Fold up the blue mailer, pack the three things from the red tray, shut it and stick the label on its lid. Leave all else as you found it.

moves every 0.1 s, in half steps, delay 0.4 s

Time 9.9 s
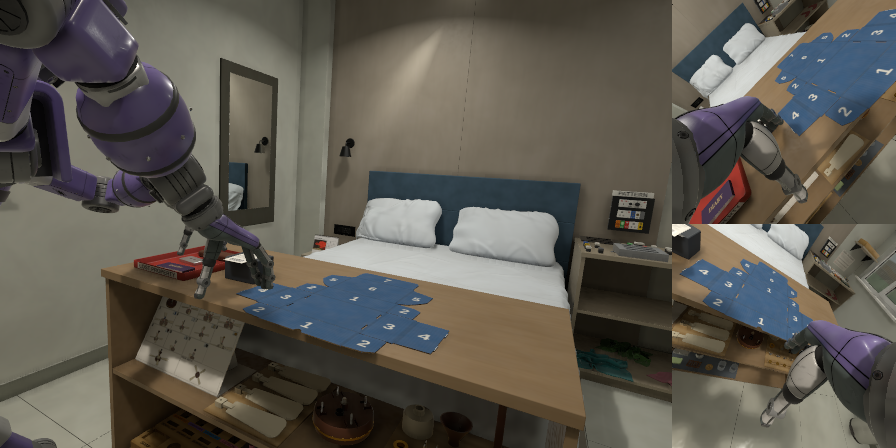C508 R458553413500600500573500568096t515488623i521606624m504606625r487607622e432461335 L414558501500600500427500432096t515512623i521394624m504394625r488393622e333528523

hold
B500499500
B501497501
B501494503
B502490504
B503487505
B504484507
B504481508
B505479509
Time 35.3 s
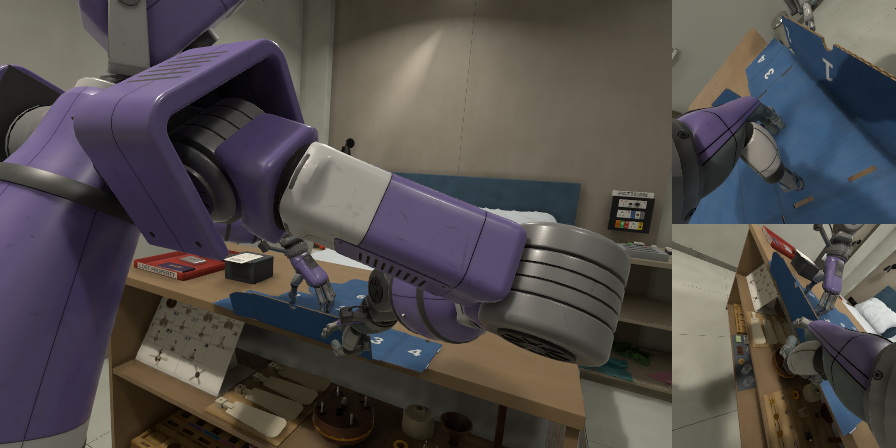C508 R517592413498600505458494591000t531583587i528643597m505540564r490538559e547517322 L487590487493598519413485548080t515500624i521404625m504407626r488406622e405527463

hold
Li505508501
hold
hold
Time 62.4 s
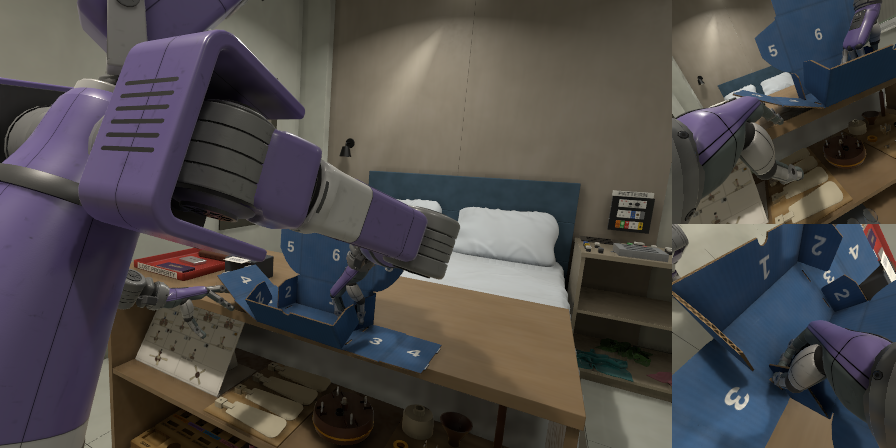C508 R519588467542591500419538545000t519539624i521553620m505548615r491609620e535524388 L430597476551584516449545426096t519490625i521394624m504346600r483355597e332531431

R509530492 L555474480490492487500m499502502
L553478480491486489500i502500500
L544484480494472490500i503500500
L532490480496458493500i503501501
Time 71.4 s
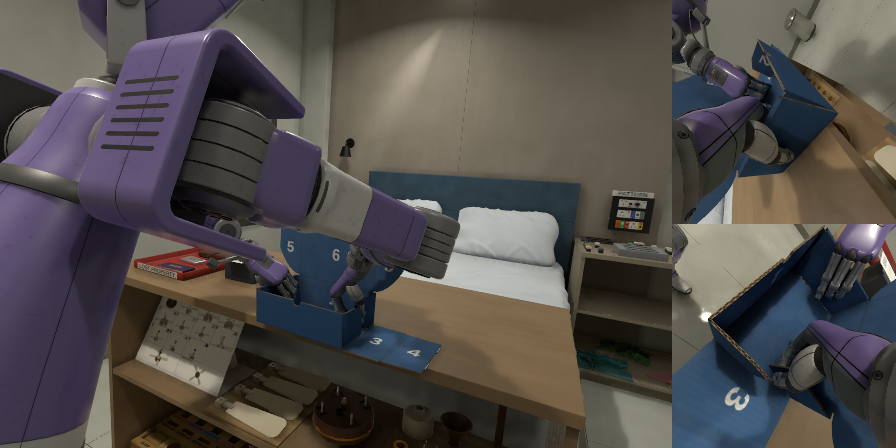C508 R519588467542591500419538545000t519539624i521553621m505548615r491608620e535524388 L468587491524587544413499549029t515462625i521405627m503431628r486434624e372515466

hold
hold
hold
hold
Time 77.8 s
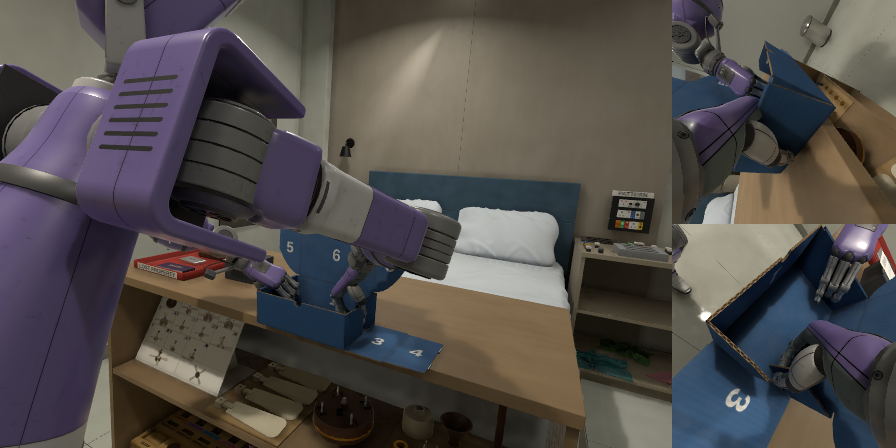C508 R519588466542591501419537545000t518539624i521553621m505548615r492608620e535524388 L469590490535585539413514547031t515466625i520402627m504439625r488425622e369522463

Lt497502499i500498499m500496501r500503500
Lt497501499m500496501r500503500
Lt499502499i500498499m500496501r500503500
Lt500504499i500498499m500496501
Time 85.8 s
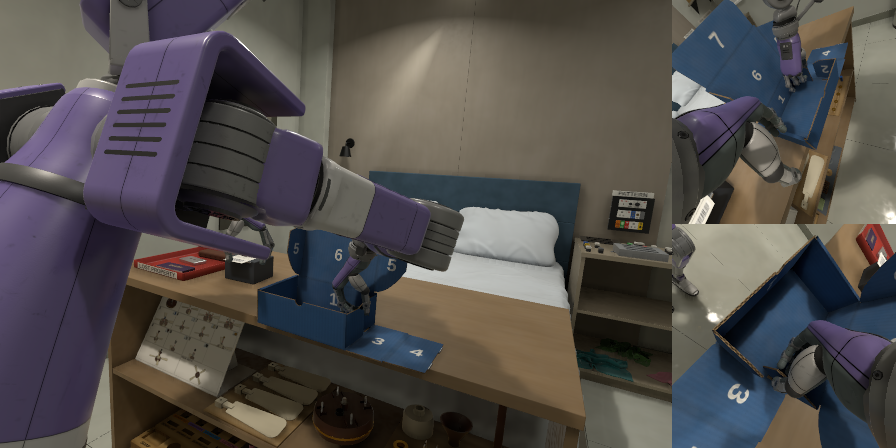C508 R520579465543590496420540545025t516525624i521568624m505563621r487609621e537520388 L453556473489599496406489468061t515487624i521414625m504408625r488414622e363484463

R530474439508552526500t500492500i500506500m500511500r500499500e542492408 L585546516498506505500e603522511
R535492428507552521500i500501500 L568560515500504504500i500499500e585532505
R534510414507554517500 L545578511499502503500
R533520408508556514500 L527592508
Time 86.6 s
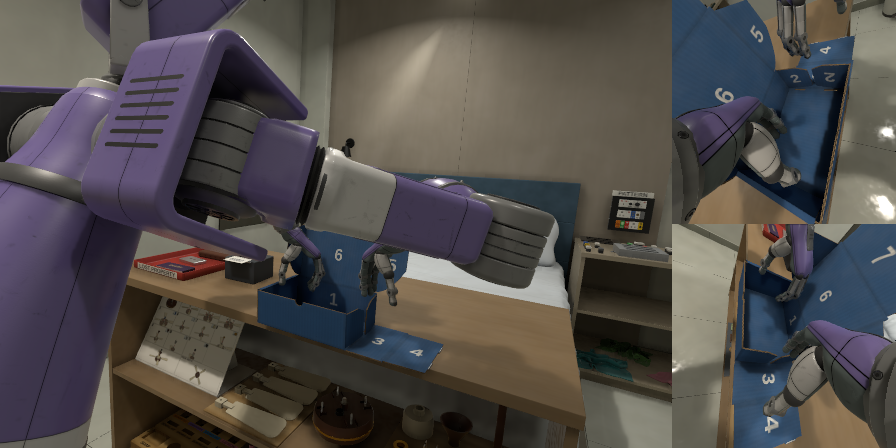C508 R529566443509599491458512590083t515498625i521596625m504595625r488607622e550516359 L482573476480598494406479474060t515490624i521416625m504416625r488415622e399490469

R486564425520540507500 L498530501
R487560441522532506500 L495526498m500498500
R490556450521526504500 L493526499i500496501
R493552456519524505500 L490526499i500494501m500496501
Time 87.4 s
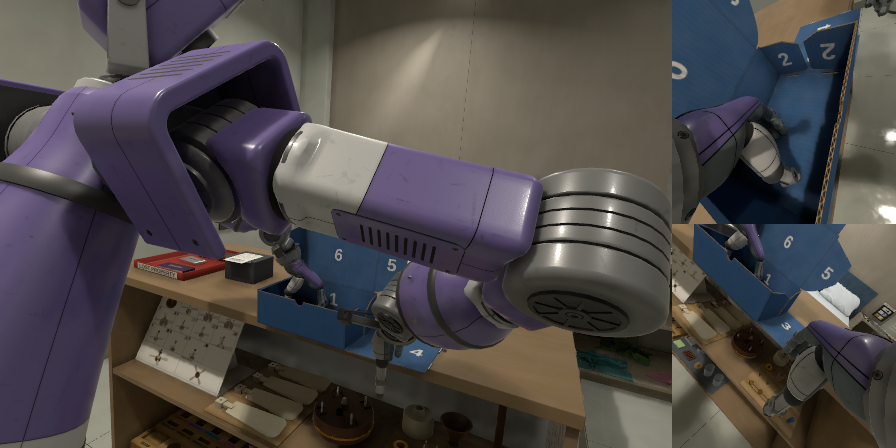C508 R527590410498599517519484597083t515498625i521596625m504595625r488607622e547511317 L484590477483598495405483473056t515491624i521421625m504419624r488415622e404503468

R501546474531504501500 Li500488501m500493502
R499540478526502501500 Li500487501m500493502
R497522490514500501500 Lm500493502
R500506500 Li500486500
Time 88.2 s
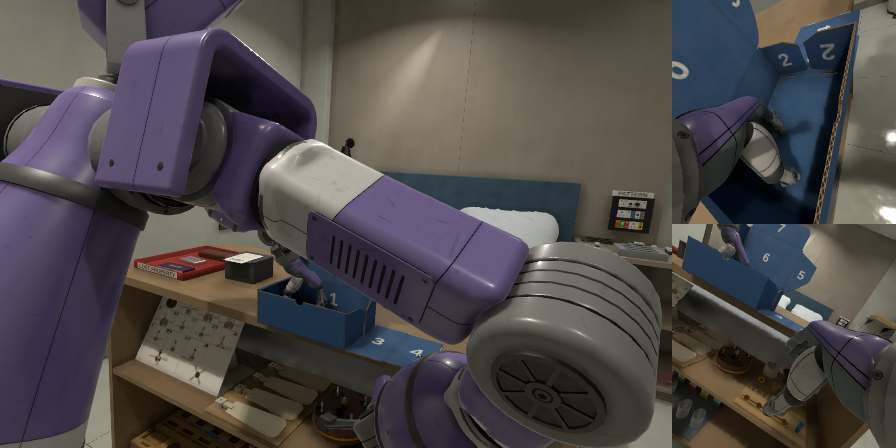C508 R526605399499587550529453583083t515498625i521596625m504595625r488607622e539522307 L484590477484599495405483473057t515491624i521420625m504417625r488415622e403503469

Rm500515498r497514494 Li500482499m500492502
Ri500502500m500515496r498513492 Li500482499
Ri500503500m500515495r499513492 Li500481499
Ri500503500m500515494r499513491 Li500480499m500492502
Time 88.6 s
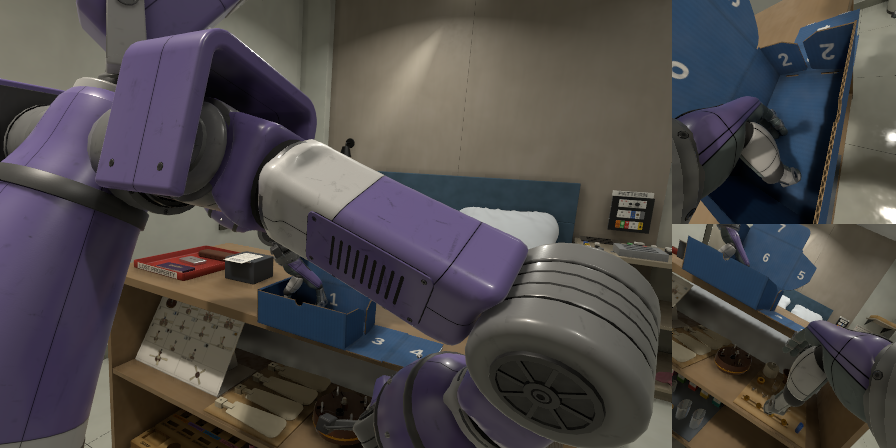C508 R526606399499587550529453583081t515503625i521596626m504602625r487614619e539523307 L484590477484599495405483473058t515491624i521419625m504416625r488415622e403503469

Ri500503499m500514493r499512490
Ri500505499m500513493r499510491 Li500479498m500492502
Ri500504499m500510494r499507493 Li500479498
Ri500503499m500507496r499504496 Li500479498
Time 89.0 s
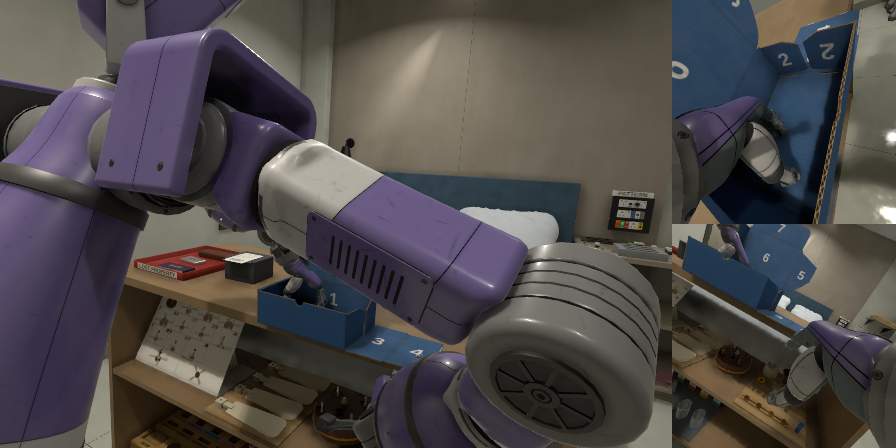C508 R526605399499587550529453583084t515511625i521598626m504622620r484631609e539523307 L484590477484599495405483473058t515491624i521419625m504416625r488415622e403503469

Ri500503499m500505498 Li500480498
Ri500502499m500504498r500501499
Ri500501500m500504498 Li500488498
Ri500501500m500504498 Li501491499
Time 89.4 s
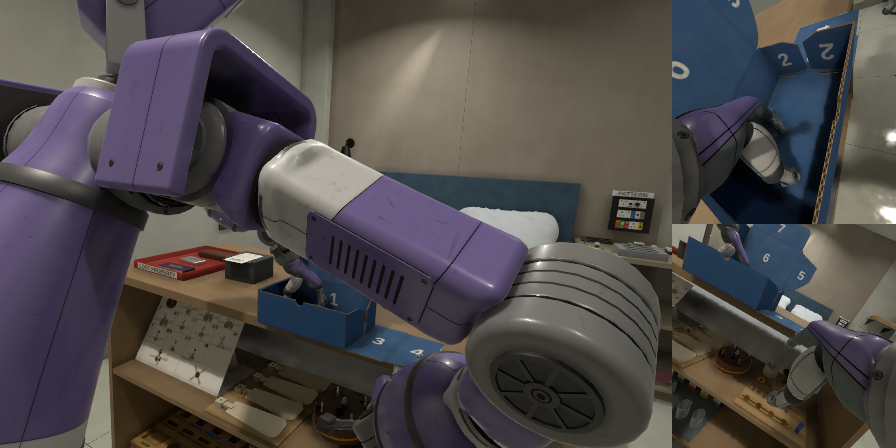C508 R526605399499587550529453583095t515511625i521603625m504638612r483643599e539523307 L484590477484599495405483473060t515491624i521416625m504415625r488415622e403503469

R505508504t500499500m500504498 Li501492499m500495501
R508524509t502498500m500504497 Li501494499m500496501
R512540521500498500500m500504497 Li501496500
R518548531t502498500m500504497 Li500497500m499496501
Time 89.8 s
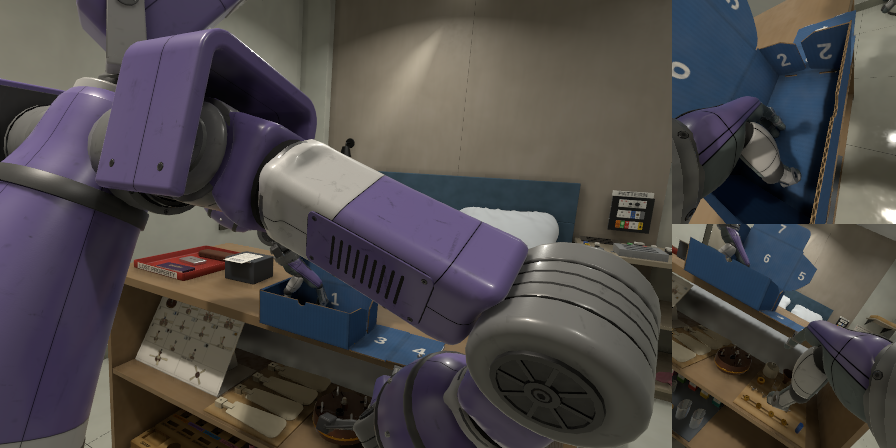C508 R526605399499587550529453583096t515511625i521606624m504644609r482644598e539523307 L484590477485599496405484473065t515491624i521408625m504413626r488415622e403503469

R523542540t502498500m500504497 Li500498500m499497501
R524524546t502498500m500503497 Li501500500
R520500544t502498500 Li501501501
R508472530501502502500t502499500 Li501502501
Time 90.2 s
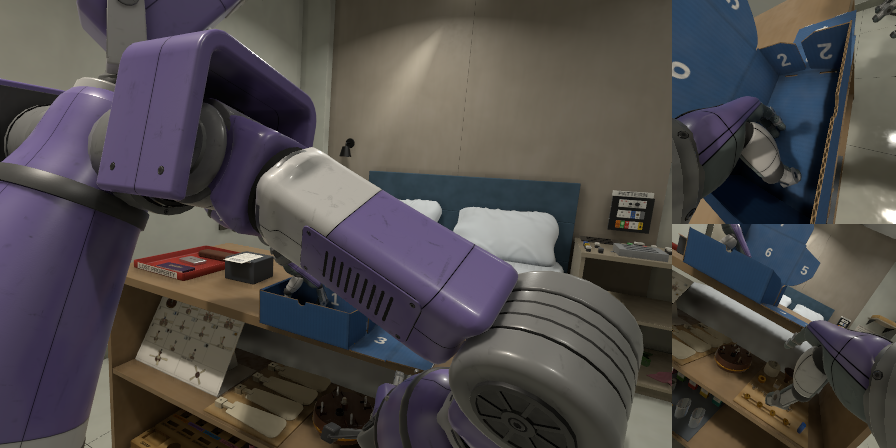C508 R528613403499587550528453583096t517508625i521606624m504650605r482645597e536531309 L484590477485599496405484473065t515491624i521408625m504414625r488415622e403503469

R497450523501506506500t502500500 Li501503501
R494440533501508511500t502501500 Li501504501m500496501
R494434547504506516500t502502500m501501499 Li501505501
R498432554506498522500t501503499m502502498 Li501506501m500497501
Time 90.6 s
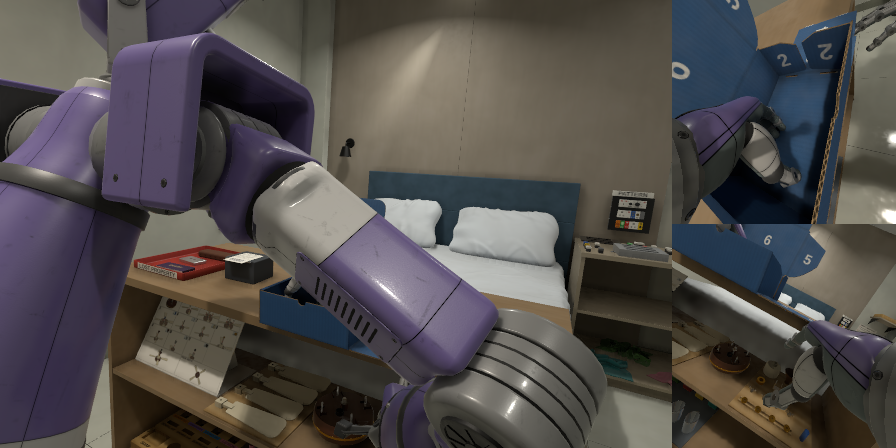C508 R532613411498587550529453583096t520506625i521606624m504653602r482645597e536535312 L485590477485599495405484473064t515491624i521410625m504415626r488415622e403503469

R499436551507490524500 Li501507501
R493442552508490523500t500501500m502502498 Li500507501
R483454551507494521500 Li500508500
R473464554506498519500m501501499 Li500509500
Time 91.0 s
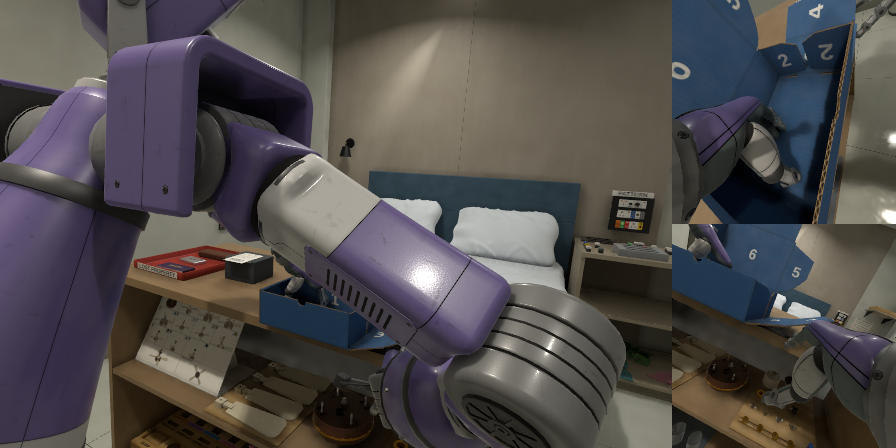C508 R530601418492585552537454581096t522508625i521606624m504653602r482645597e538531313 L485590477485599495405484473063t515491624i521410625m504415626r488415622e403503469

R469470554506502515500m500499501 Li501510500
R468474553505506513500m499498502 Lm500495500
R467476548505512513500 Li500511500
R468482536506524510500i502503499e493528529 Li500512501
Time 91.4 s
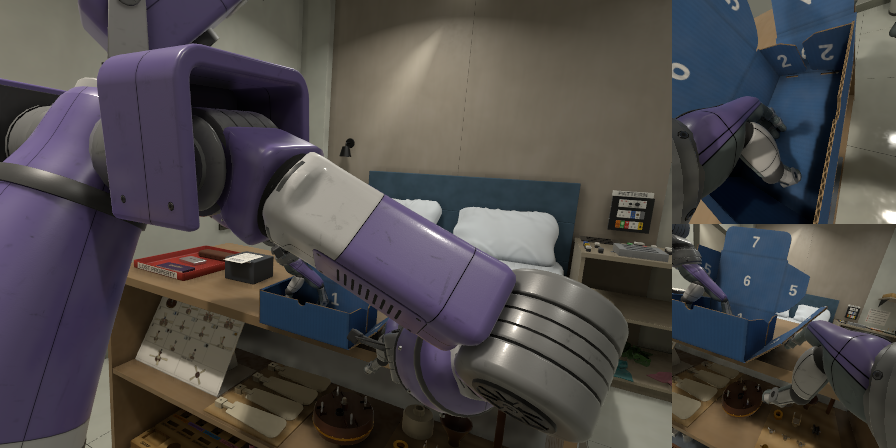C508 R526588431474578556541456580096t522510625i521605624m506655600r482645597e541530319 L485590477485599495405484473062t515491624i521411625m504416626r488415622e404503469

R467488523506538506500i503503499m499500500e484542525
R470492512505546504500i503504499e472558523 Li500513501
R477492508504540503500i503502499e469556522 Li500513500
R491486512505516502500i502500500 Li500514500m500498501
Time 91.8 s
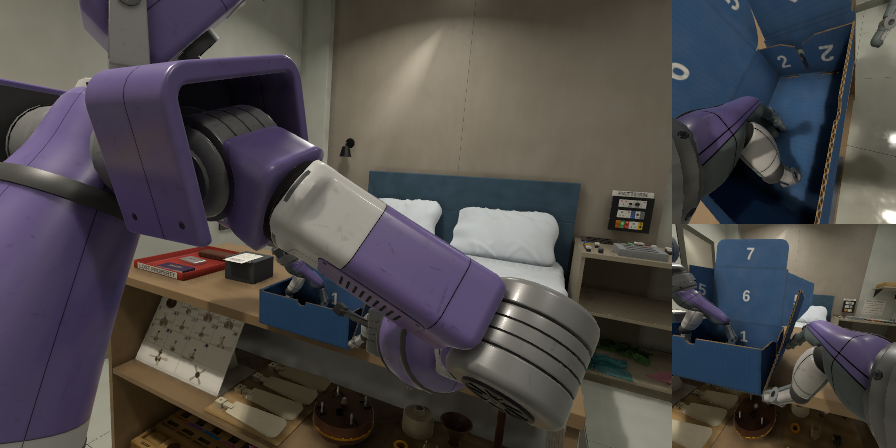C508 R519582441473573562554458573096t522510625i520605624m505653602r482645597e541535326 L485590477485599495405484473063t515491624i521412625m504415625r488415622e404503469

R501480518505492502500i501496502 Lm500499501
R507478521507470501500i499494503 Li500515500
R505484520504458500500i498494502 Lm500500501
R499492514498454497500i498494502 Li500503500
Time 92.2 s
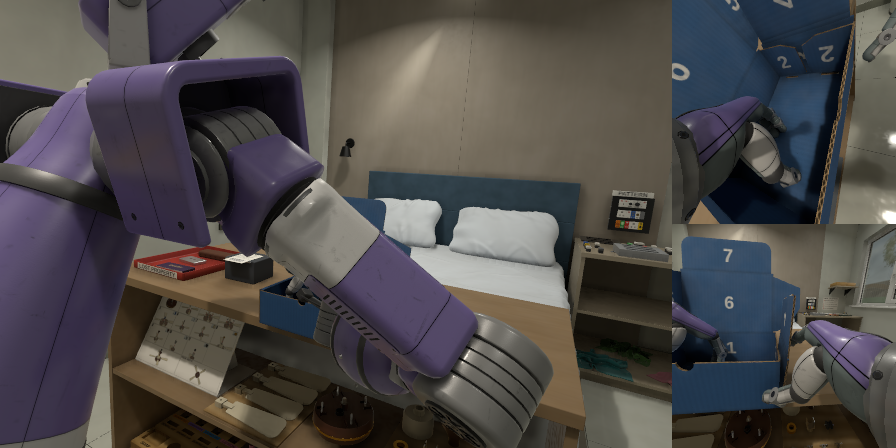C508 R515580444487570570571457556096t522510625i523608623m504653602r482645597e537544330 L485590477485599495405485473063t515491624i521412625m504413625r488415622e404503469

R491496512491460491500t502500499i500494502 Li500498500m500502502
R486498512481478486500i505497501 Li501495500m500501503
R485502513468492479500i508502500 Li501492500
R484506512458500473500t499500500i508509497e528450567 Li501490500
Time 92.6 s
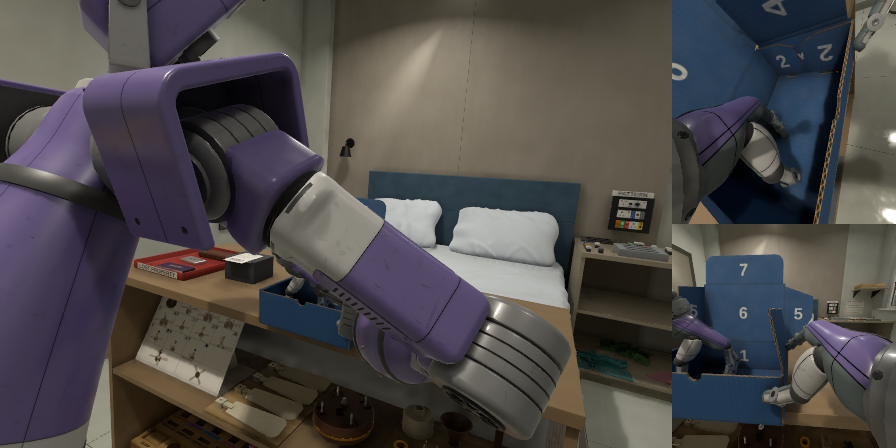C508 R515576447472568567557455569096t522509625i518602625m504653602r482645597e540539330 L485590477484599496405484473056t515491624i521427625m504413624r488415622e404503469

R484510509457500472500i509511497e520460572 Li500488500m502498503
R486512508456496470500i509510496 Li500488501m502497504
R492512507461488471500i508508497 Li500488501m503497504
R501510502472476474500i503499500 Li500488500
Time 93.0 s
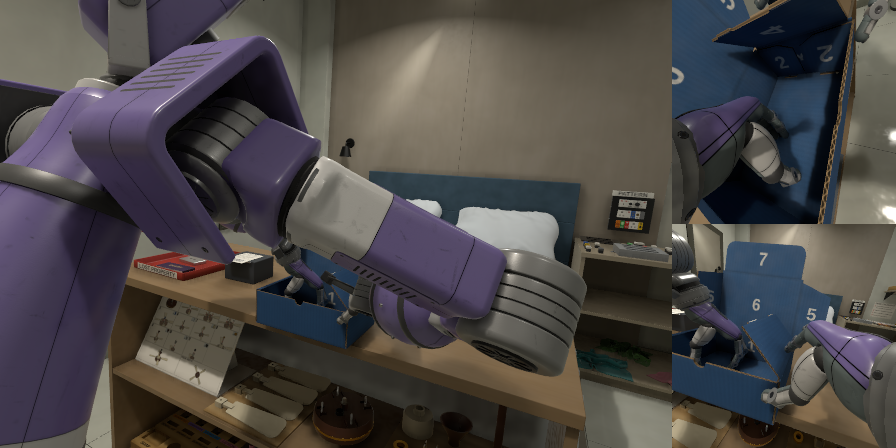C508 R514575448476584549543464583096t524509624i520603625m504653602r482645597e548527339 L484590478484599496405483473055t515491624i521425625m502417624r488415622e404503469

R510508501480464477500i497493503 Li500488500
R516508500485454481500 Li499489500m503496503
R522506499486446487500i498495502 Li499490500
R528504500487442489500i500495502 Li499490500
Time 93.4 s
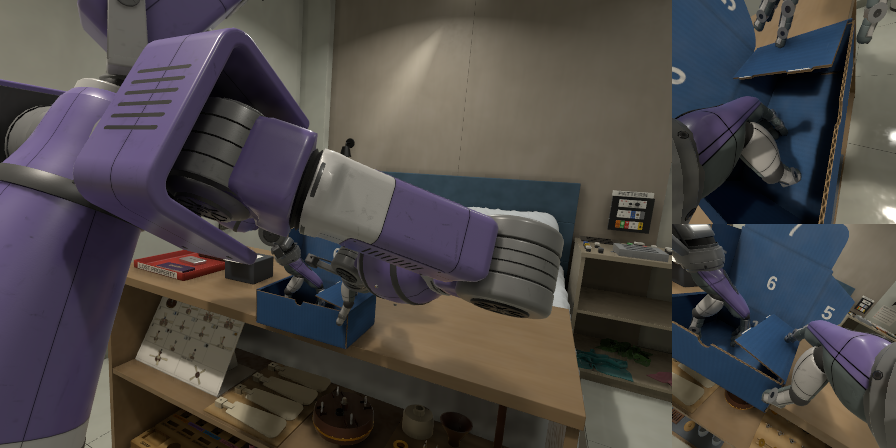C508 R513576449493596525529478593096t522510624i527616620m504653602r482645597e550521351 L484590478484599496405483473058t515491624i522419625m503417625r488415622e404503469

R527504508488444491500i500495502 Li499490500m503496502
R525504511489448492500i500495502 Lm502495502
R524504514489450492500i500495502
R521506518489448492500
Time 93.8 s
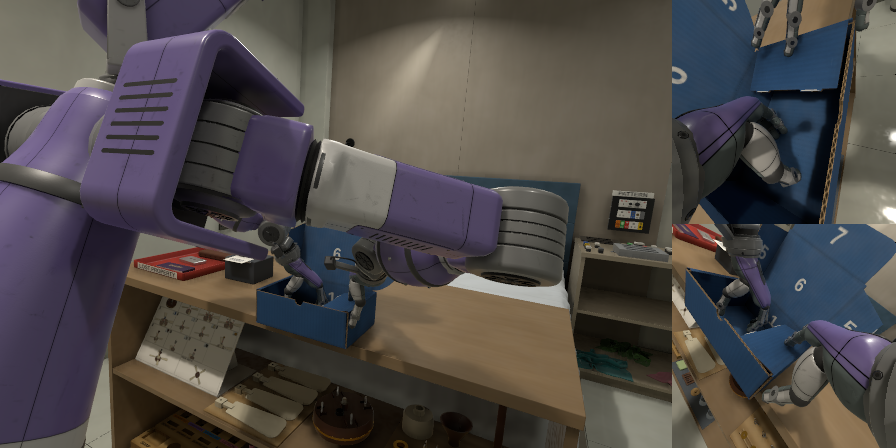C508 R518576448497599515490485598096t522510624i524609623m504653602r482645597e552512352 L484590478484599496405484473059t515491624i521416625m504417626r488415622e404503469

R518508520489444492500 Li502492499m500494501
R510512522492444491500e485516554 Li502493499
R504520523498448485500e484514553 Lm499494501
R498530522510454476500 Li503494500
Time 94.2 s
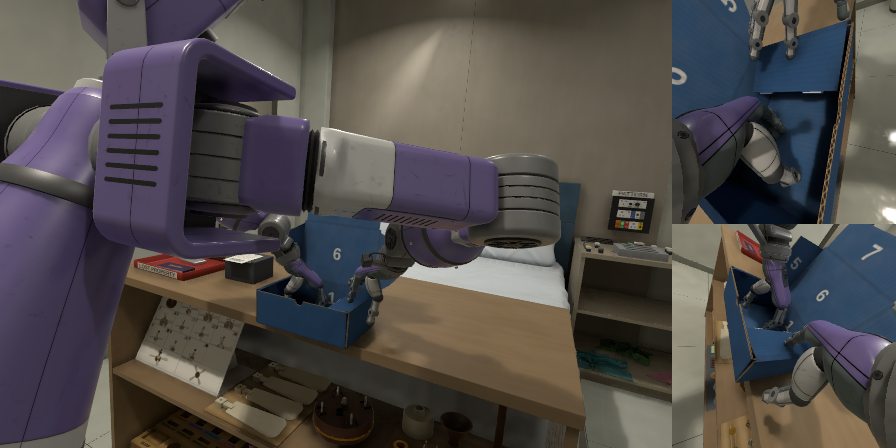C508 R522576451498600509457491590096t522509624i524608624m504653602r482645597e552506357 L484590478484599496405484473060t515491624i520414626m505416626r488415622e404503469

R495538519523462471500
R493542516532476471500 Li503494501
R491544512537486472500i499495502 Li503495501m498494502
R491538509533490477500 Li502497501
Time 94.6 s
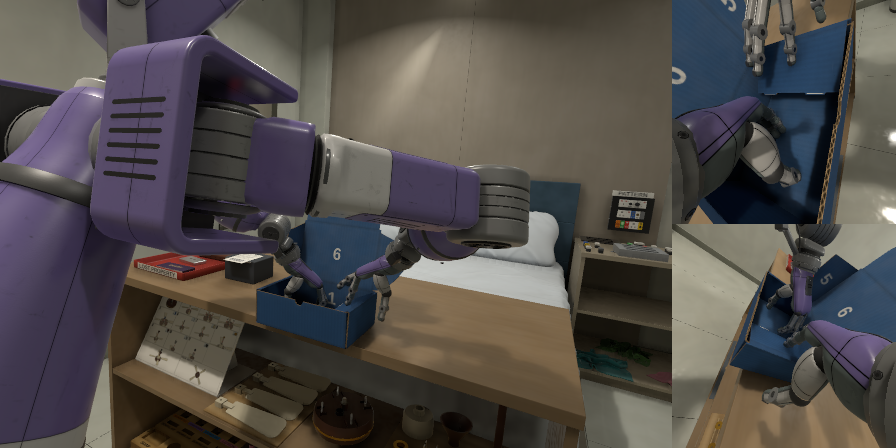C508 R524577456504600509425497566096t522509624i524606624m504653602r482645597e549508367 L484590478484599496405484473061t515491624i520414625m505416625r488415622e404503469

R492530507527494483500i499494502e501508490 Lm499493501
R497518504514498492500 Li502499501
hold
R501504502499500498500 Li501500500
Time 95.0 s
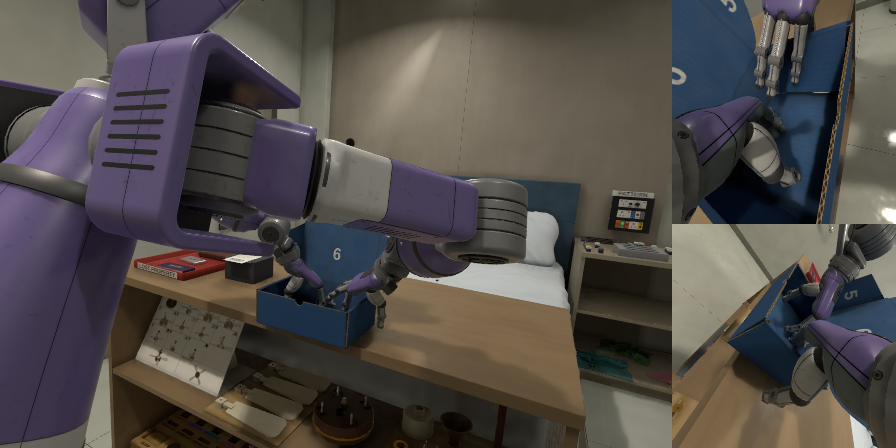C508 R523584460521591535415500552096t522509624i523605624m504653602r482645597e549513366 L484590477485599496405484473062t515491624i521412625m504416626r488415622e403503469

Li501500500
Li501501500m499494500
Ri501502499m500495505r501495506
Rt500516501i499502500m500488512r502489511 Li501502501
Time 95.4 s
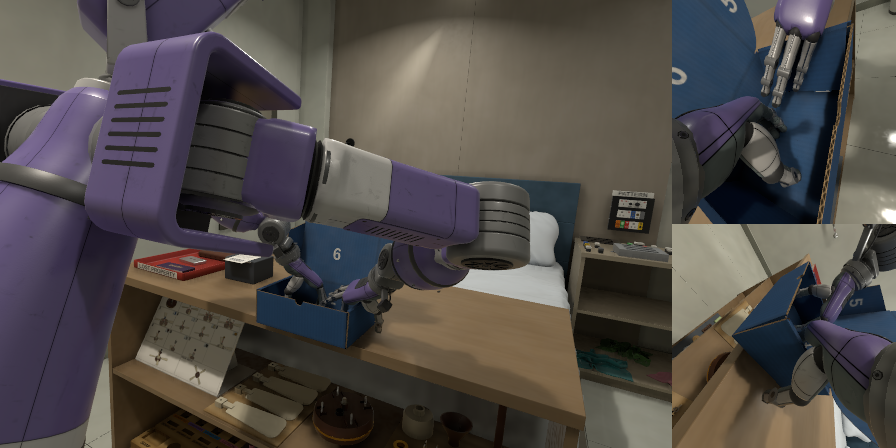C508 R523587461525587543414499551096t522509624i522602625m504653602r482645597e549514365 L484590477485599495405484473062t515491624i522413626m504415626r488415622e403503469

Rt500524501m500488511r503488511
Rt501524500i500502499m499487510r502488510 Li500503501
Rt501520498i500485503m499486509r500487509 Li500503501
Rt498512498i502485503m498486508r496486508 Li500503501m500496501
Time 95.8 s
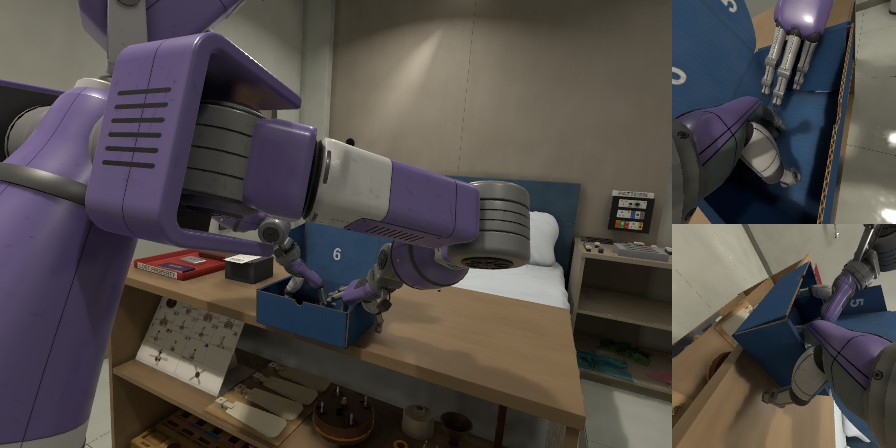C508 R522587461526586543414500551096t522513624i522603625m504648608r483639603e549514365 L484590477485599495405484473062t515491624i522413625m504415625r488415622e403503469

Rt494508498i502487503m498485507r494485507 Li500504501
Rt494504498m499485506r496485506 Lm501497501
Rt494502499m500485506r500485505 Li500504500
Rt493498499m501485504r502485504 Li500505500m501498501
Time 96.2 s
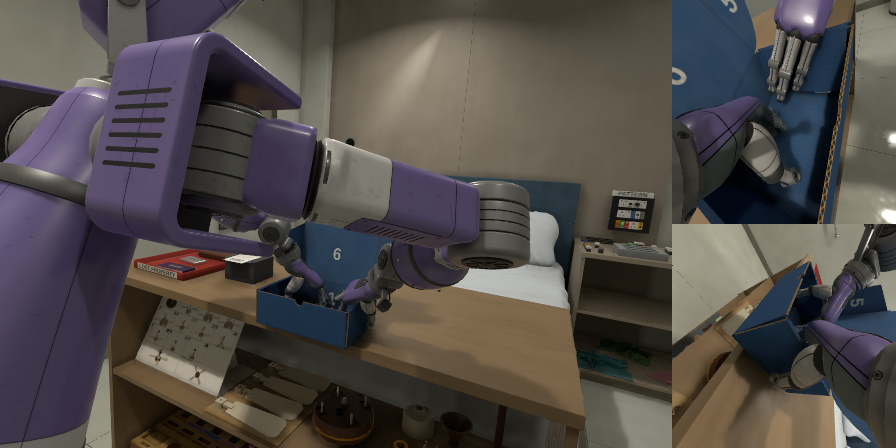C508 R522587461526587543414500551062t523539624i522600626m503632619r485625615e549514365 L485590477485599495405484473062t515491624i521413625m503414625r488415622e403503469

Rt493498499m501484503r502485503
Rt496499499m500484503r502485502 Lm501498501
Rt503503499m500484501r502485501 Lm501498501
Rt505503500m500484500r502485500 Li500505500m501499501
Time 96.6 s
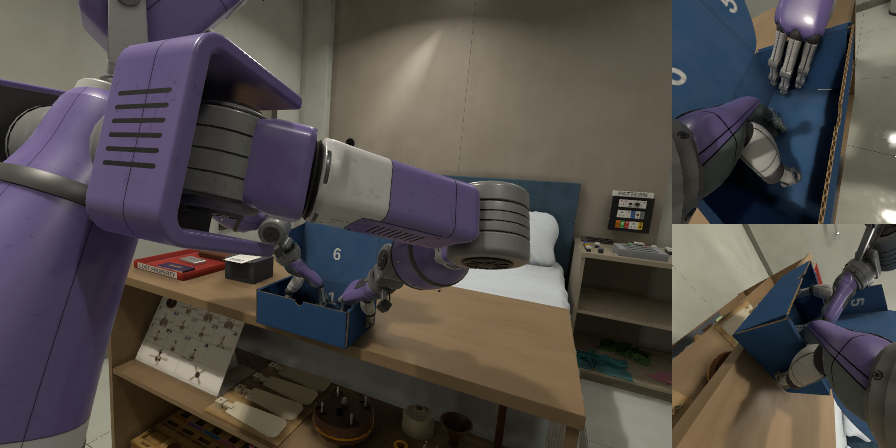C508 R523587461526587543414500551046t516543623i524594627m502613628r481605622e549514365 L485590477485599495405484473062t515491624i521414626m504414625r488415622e403503469

Rt504502501m501484499r502485499
Rt505505500i500496500m501485498r502485498 Li500506500
Rt506508498i500497500m501485497r502486498
Rt507511496m501485497r502486497 Li499506501m501499501
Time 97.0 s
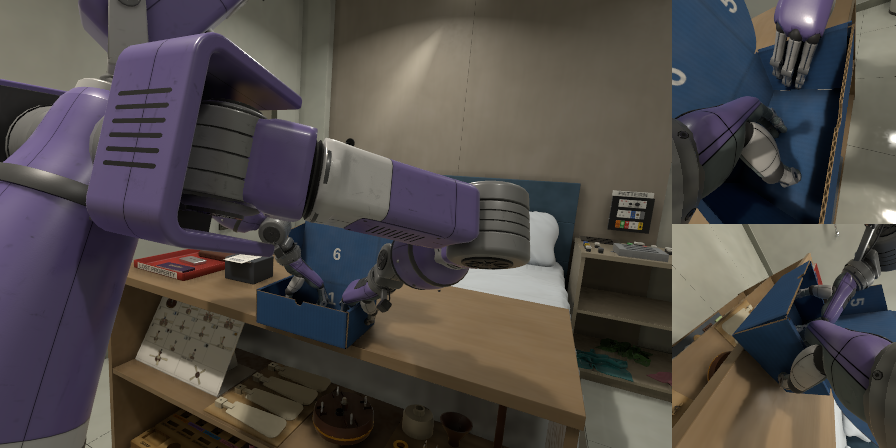C508 R523587461526587543414500551034t513543622i524593627m503590630r484584625e549514365 L485590477485599496405484473062t515491624i521414625m504414625r488415622e404503469

Rt506513495m501485497r502486497
hold
Rt503513494m500486496 Lm501500501
hold
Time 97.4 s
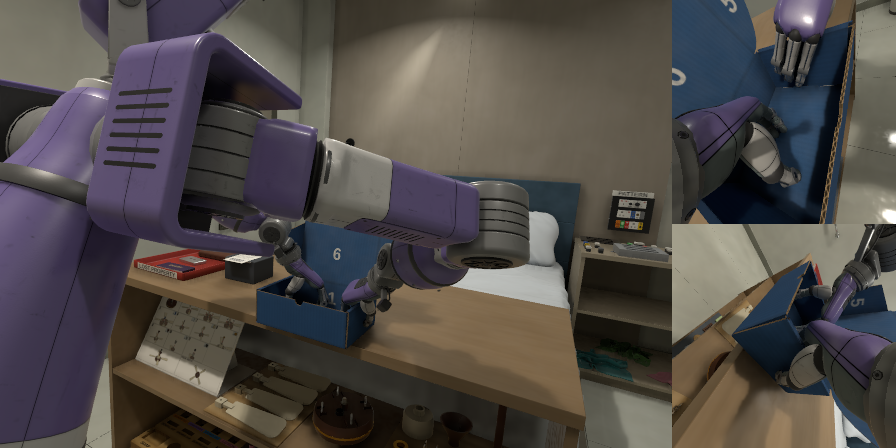C508 R522587461526586543414500551026t517543623i524589627m503580629r485576624e549514365 L485590477485599496405484473061t515491624i522415625m504414625r488415622e404503469

Lm500500501
Li499506500
hold
Li500506500
hold
Li500506500m500500501
Rt498498501i499503500m500490497r502491498
Rt498493502i497505498m501491497r502493498
R503502498499502498500i498505498
R506500499m501493497
R506500499498502497500i500498500
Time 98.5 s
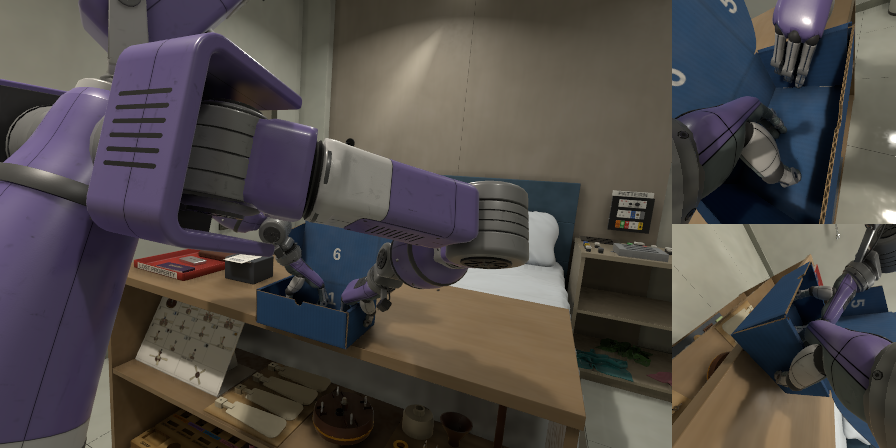C508 R522587461526586543413500550026t517542623i524588628m503578629r485574624e549514366 L485590477485599496405484473061t515491624i521415625m504415625r488415622e404503469

R505500497497502495500i500496500m500495498r501495498
R505498497497502495500m500496499
R506498499495502496500i500497500r501496498 Li500507500
R504498500495500496500i500497500m500496499r501497499
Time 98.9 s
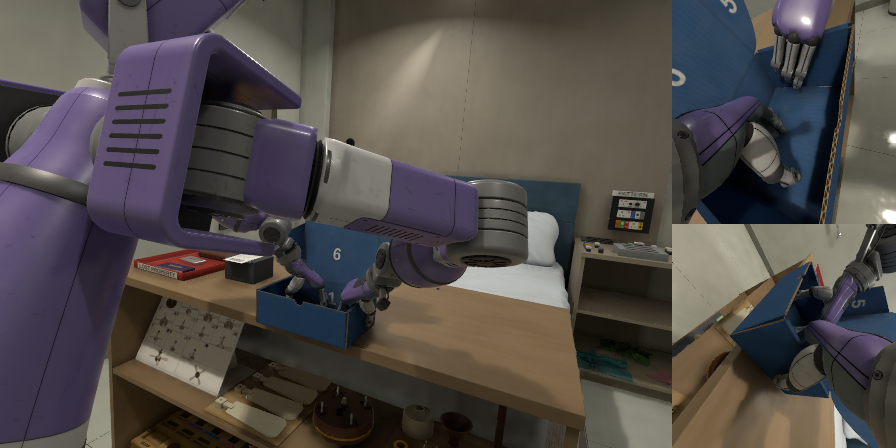C508 R522586462526586543414502550034t515536625i521594626m504577627r486573623e549513366 L485590477485599496405484473061t515491624i521415625m504415625r488415622e404503469

R504500500497500495500i500497499m500496498r501497499
Ri500497499r500498499
R503500498499502498500i500495500m500497499
Ri500494500m500498499r500498499
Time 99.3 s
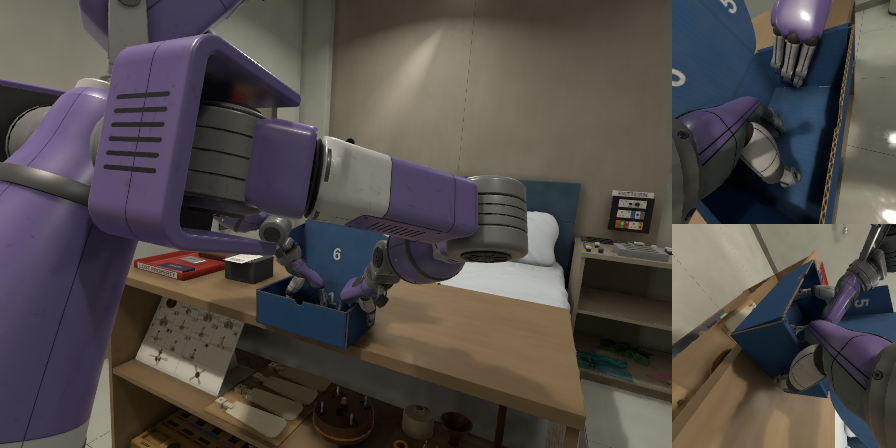C508 R522586461529586541414506551033t515536625i521589626m504578627r487574623e549512367 L485590477485599496405484473061t515491624i521415625m504415625r488415622e404503469

Ri500494500r500499500
R503502501i500495500m500498499
Rt500508497m500496499
Rt502521491i499488499m500492498r501497499
